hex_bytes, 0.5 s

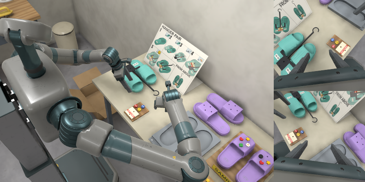R 174 1046 755, 4 90 44, 100 -1 -8, 104. L -29 1076 951, 40 92 -1, -4 0 -100, 86. Base. Camera 1187, 1 77 64, 100 -1 0

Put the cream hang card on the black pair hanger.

7FC8048008008008003097AEC3381A9CE8093EE537800800800
